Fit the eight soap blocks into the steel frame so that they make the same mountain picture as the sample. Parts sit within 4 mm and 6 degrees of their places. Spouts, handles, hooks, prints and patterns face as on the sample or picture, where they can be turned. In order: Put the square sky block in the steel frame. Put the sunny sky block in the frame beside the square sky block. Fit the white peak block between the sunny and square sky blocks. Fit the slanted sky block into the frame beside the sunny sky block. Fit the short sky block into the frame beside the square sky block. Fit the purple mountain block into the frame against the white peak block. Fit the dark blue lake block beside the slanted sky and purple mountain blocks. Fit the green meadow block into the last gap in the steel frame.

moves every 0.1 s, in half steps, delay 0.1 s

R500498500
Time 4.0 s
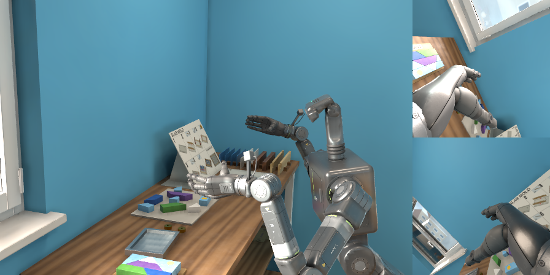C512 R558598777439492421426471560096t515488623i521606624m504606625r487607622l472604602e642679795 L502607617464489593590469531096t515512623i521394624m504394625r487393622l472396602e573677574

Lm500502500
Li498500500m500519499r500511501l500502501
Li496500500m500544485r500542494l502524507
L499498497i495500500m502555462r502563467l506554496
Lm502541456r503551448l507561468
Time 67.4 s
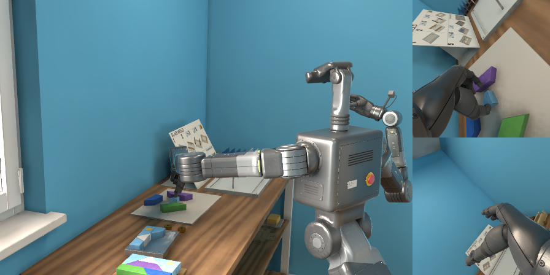C512 R646570777400492499502472596096t515488623i521606624m504606625r487607622l472604602e700657734 L471669748477597505478500402027t515482624i515425625m506457574r490460566l479461560e489613647

hold
hold
L496512498
L493524497
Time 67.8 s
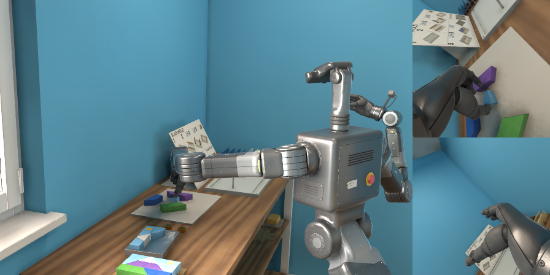C512 R646570777400492499502472596096t515488623i521606624m504606625r487607622l472604602e700657734 L471670748477597506478500402027t515482624i515425625m506457574r490460566l479461560e489613647

L493530497
L493522497
L496514498
hold
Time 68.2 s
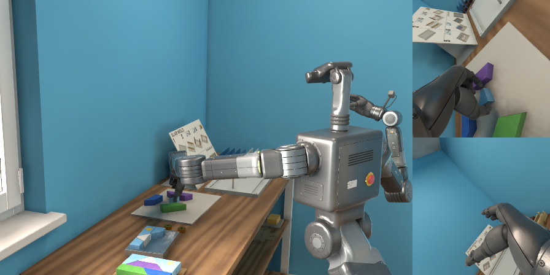C512 R646570777400492499502472596096t515488623i521606624m504606625r487607622l472604602e700657734 L470674747477597505478500402027t515482624i515425625m506457574r490460566l479461560e490615647

hold
hold
L500498500t500495500i500504500
L500500500
Lt500495500i500504500
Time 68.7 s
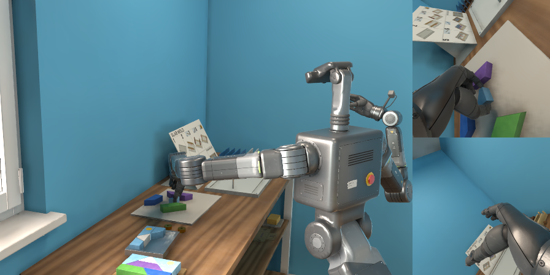C512 R646570777400492499502472596096t515488623i521606624m504606625r487607622l472604602e700657734 L469675748477597506478500402024t515480624i515427625m506457574r490460566l479461560e490616647

L499500497t500496500i500504500
Lt500496500i500504500
L500498500t500498500i500502500
L500498500t501493498i501507498m500500499r500499498l500499499
L499496497t501488497i501513497m500500497r500500497l500500497
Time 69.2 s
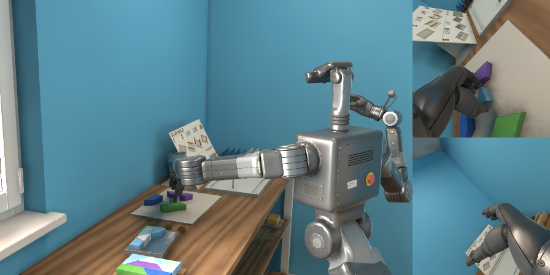C512 R646570777400492499502472596096t515488623i521606624m504606625r487607622l472604602e700657734 L469675748477597506478500402020t515477625i515429626m507457574r490460566l479461560e490616647

L499494497t501486497i501514497
L499486497t501486497m500500497r500500497l501500497
L500466500i502514497m500500497r500500497
L499446493500502500500t501486497m500500497l501499498e492470492
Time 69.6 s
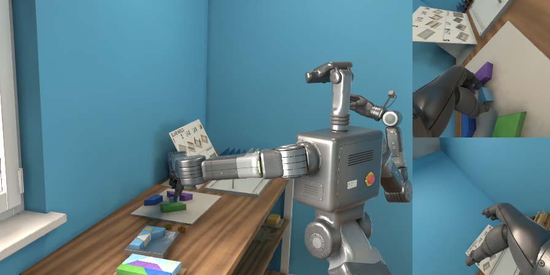C512 R646570777400492499502472596096t515488623i521606624m504606625r487607622l472604602e700657734 L469674747477597505478500402018t515476624i515430625m507457570r491460562l479461556e490615647

L495438465497514501500m500500497r500500497l500500498
L491446429493526501500
L487464401493536501500m500500497r500500497l500500498
L486478388493540501500
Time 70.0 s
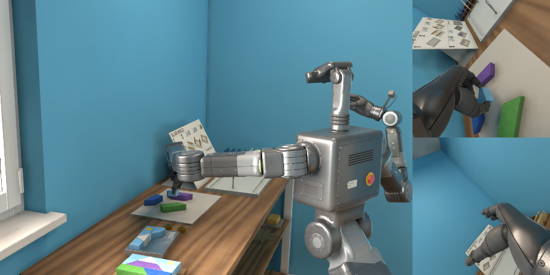C512 R646570777400492499502472596096t515488623i521606624m504606625r487607622l472604602e700657734 L468663739476597506468497405018t515476624i515431625m507457567r491460559l479461554e488610641

L486492382492544503500m500500497r499499498l500499498
L485496379492544503500
L487500380492544503500
L487502380491544505500m500499499r500498499l500499499e505490426
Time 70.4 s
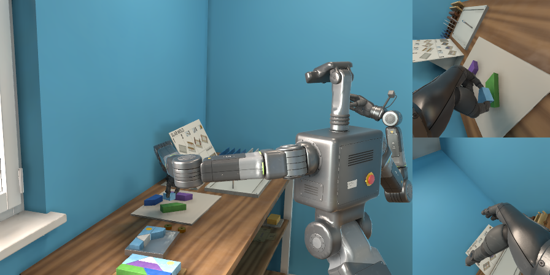C512 R646570777400492499502472596096t515488623i521606624m504606625r487607622l472604602e700657734 L466661717476597508443492418018t515476624i515431625m507457564r490459557l479460552e486610625

L487500380491546505500e508486430
L484500381491546505500
L486502382493546506500
L486502382493544506500
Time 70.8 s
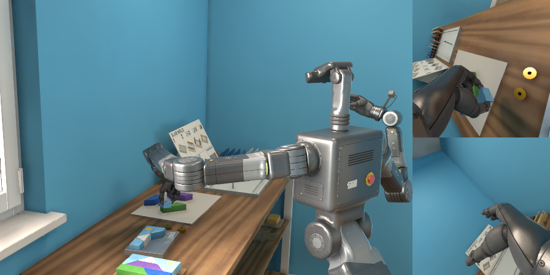C512 R646570776400492499502471596096t515488623i521606624m504606625r487607622l472604602e700657734 L463661694474596511422486440018t515476624i515431625m507456563r490458556l478459551e488608610

L487502380495544507500
L486500382495544507500
L486500382494544508500
L484500381494544508500
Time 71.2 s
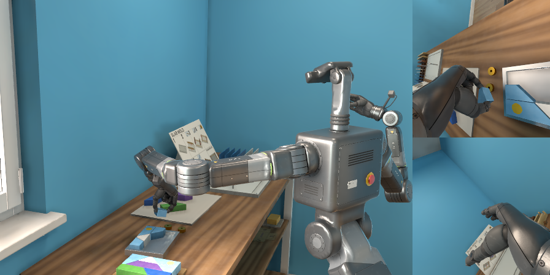C512 R646570776400492499502471596096t515488623i521606624m504606625r487607622l472604602e700657734 L461662671474595516408480466018t515476624i515431625m507456563r490458556l478459551e491606597

L486500384497544507500
L486502384499544508500
L486506384499544508500
L484510387499542508500
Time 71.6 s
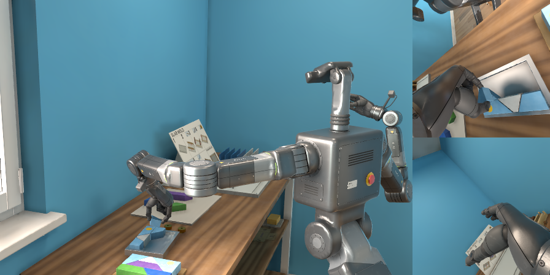C512 R646570776400492499502471596096t515488623i521606624m504606625r487607622l472604602e700657734 L458662648474594523404474494018t515476624i515431625m507456563r490458556l478459551e497603586

L488516400499538508500
L489522417500532506500
L493526443498522504500
L496528468499514502500
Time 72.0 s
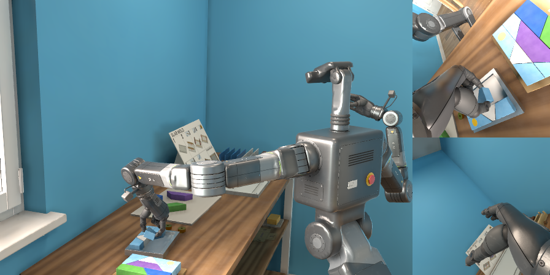C512 R646569776400492499502471596096t515488623i521606624m504606625r487607622l472604602e700657734 L455665629476592529406470517018t515476624i515431625m507456563r490458556l478459551e502601577

L498518488
L498508499
hold
hold
hold
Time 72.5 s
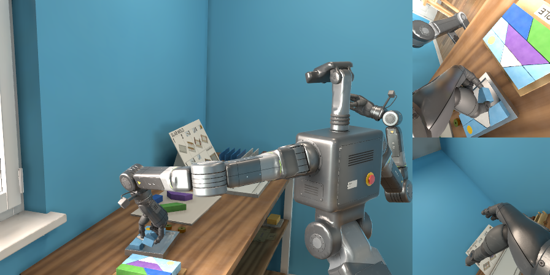C512 R646569776400492499502471596096t515488623i521606624m504606625r487607622l472604602e700657734 L455669627476592530407469521018t515476624i515431625m507456563r490458556l478459551e503600576

hold
hold
L500498504
hold
hold
L498498504
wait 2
L496506500502500501500
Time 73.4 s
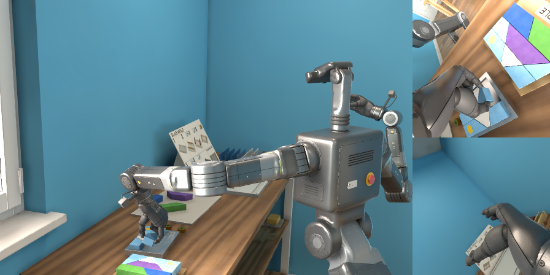C512 R646570776400492499502471596096t515488623i521606624m504606625r487607622l472604602e700657734 L455669627476592530407469521018t515476624i515431625m507456563r490458556l478459551e503600577

L494512500503502499500
L494514500503502499500t500486497m500499500r500499499
L497514501
L497514501
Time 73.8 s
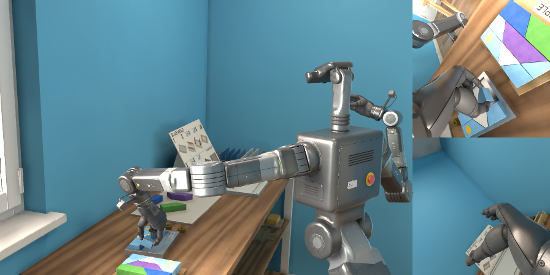C512 R646570776400492499502471596096t515488623i521606624m504606625r487607622l472604602e700657734 L454671627477592532407469521019t515476624i515431625m507455563r490457556l478459551e502601577

L498514499
L497510501
L499506502
L499504502
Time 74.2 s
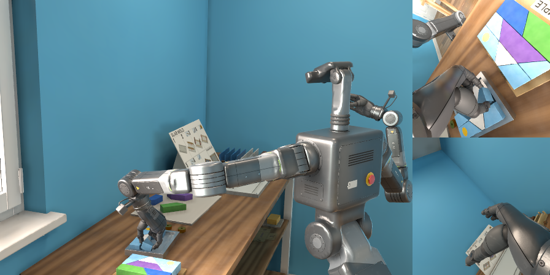C512 R646569776400492499502471596096t515488623i521606624m504606625r487607622l472604602e700657734 L454673626477592532407469521019t514476624i515431625m507455563r490457556l478459551e502601578

L499502502
hold
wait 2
L494496504t501493499i501507499
L487494505t499500500i500501500
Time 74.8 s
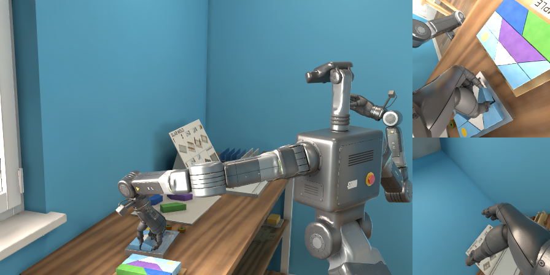C512 R646569776400492499502471596096t515488623i521606624m504606625r487607622l472604602e700657734 L454674626477592532407469521019t514476624i515431625m507455563r490457556l478459551e502601578

L484494506t500501500i500499500
L484496506t500502500i500499500
L487498505t500503500i500500499
L490500504t500504500i500500499
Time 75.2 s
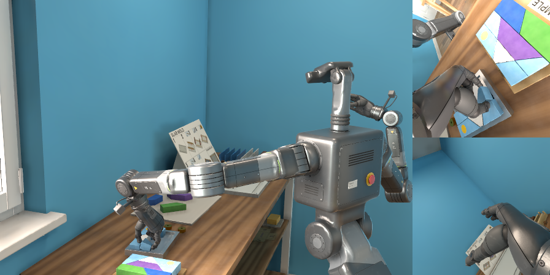C512 R646570776400492499502471596096t515488623i521606624m504606625r487607622l472604602e700657734 L452673627477592532407469521022t514477624i515426626m507455563r490457556l478459551e501602579

L495498502t501506500i501498499m500501504r500502504l500500502
L498494504i501498500m500501506r500501503l500501503
L502476512500496500500m500500506r500502507l501502506
L504460526499492497500m500500506r500500504l500501504
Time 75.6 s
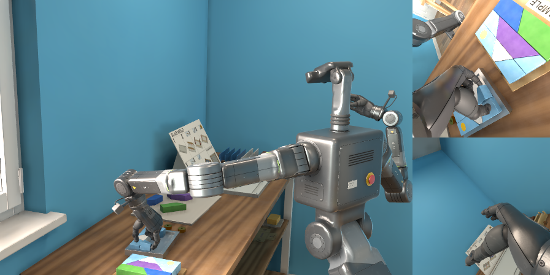C512 R646570776400492499502471596096t515488623i521606624m504606625r487607622l472604602e700657734 L451673627477592532407469521029t515483624i515422625m507456566r490458558l478459552e500602580

L509456556499482497500i500501500m500501505r500501503
L514468586498474495500r500500502l500500502
L518482609499468493500m500500502
L516492617499464491500r500500502e471510549
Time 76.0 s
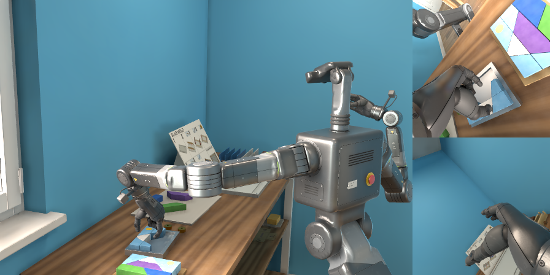C512 R646569776400492499502471596096t515488623i521606624m504606625r487607622l472604602e700657734 L452666636475592529405471511030t515484624i515422625m507457573r490459563l478460557e499603582

L517496620501462492500r500500502l500500502
L516496617500462494500
L519498616500464494500l501500501
L519498616501464492500
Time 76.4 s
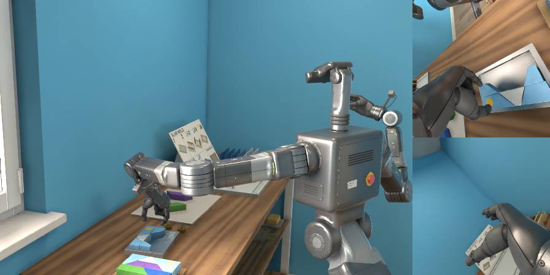C512 R646570776400492499502471596096t515488623i521606624m504606625r487607622l472604602e700657734 L456665658474594522404476488030t515484624i515422625m507456574r490459565l478461559e493605592

L518498618503462493500r500501501
L518500618503462493500
L516500617503462493500e484508565
L517498615503464493500e485504567
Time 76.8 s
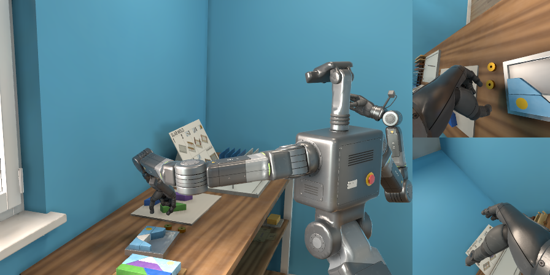C512 R646570776400492499502471596096t515488623i521606624m504606625r487607622l472604602e700657734 L459665681474595516409481464030t515484624i515422625m507456574r490460566l479460559e489608605

L517498615505464493500e487502568
L517500615505462493500e491508570
L517498615505462493500
L517498615506464496500
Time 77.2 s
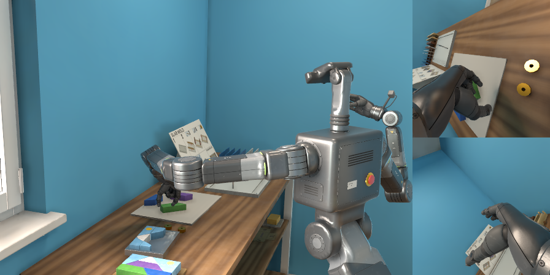C512 R646570777400492499502472596096t515488623i521606624m504606625r487607622l472604602e701657734 L463665703475596512420487442030t515484624i515422625m507456574r490460566l479460559e487609619

L518498614506464496500
L518498614506462496500
L518500614506462496500
L518502614508464497500e512500585
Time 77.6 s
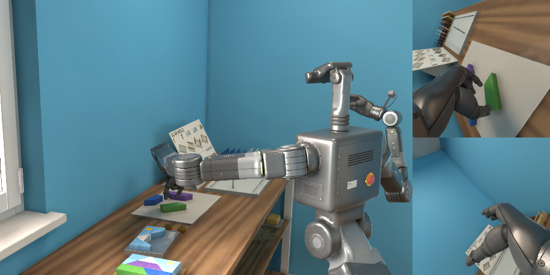C512 R646570777400492499502472596096t515488623i521606624m504606625r487607622l472604602e701657734 L466665726476597509436491423030t515484624i515422625m507456574r490460566l479460559e487611634

L516502613508464497500e518498588
L515504610508464497500e522496587
L513510599507466499500
L512514581506472500500
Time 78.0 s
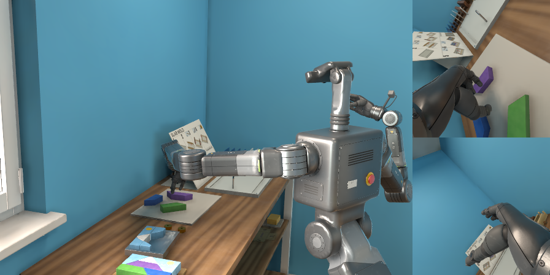C512 R646570777400492499502472596096t515488623i521606624m504606625r487607622l472604602e700657734 L470665748477597507457497410030t515484624i515422625m507456574r490460566l479460559e490611651

L509516558504480500500
L504520536504488500500
L500516515502494501500
hold
